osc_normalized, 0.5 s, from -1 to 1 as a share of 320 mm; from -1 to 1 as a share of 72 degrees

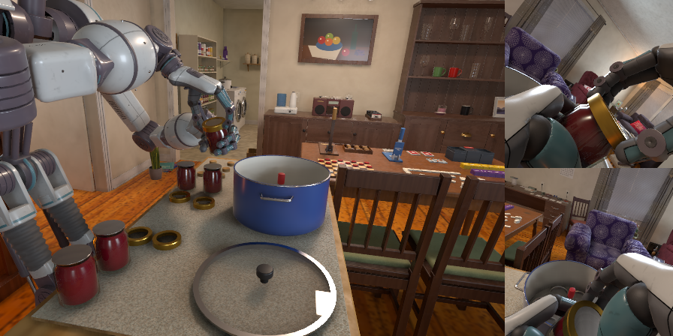R 600 -4 290, 17 23 -96, 97 -20 12, 63, tips 18 15 153, 35 98 155, 9 98 155. L 605 -26 218, -10 -96 -26, -98 14 -12, 28, tips 21 -29 152, 34 -84 154, 8 -70 153. Base. Camera 838 -847 442, -13 94 -32, 99 15 4

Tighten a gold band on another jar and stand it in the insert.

[-0.002, -0.002, 0.014, 0.000, 0.000, 0.000, 0.20, 0.004, 0.001, 0.000, 0.000, 0.000, 0.000, 0.000, 0.000, 0.000, 0.003, 0.002, -0.010, 0.000, 0.000, 0.000, 0.50, -0.002, 0.031, 0.003, 0.002, -0.013, 0.000, -0.001, -0.010, 0.003, 0.000, 0.000, 0.000]
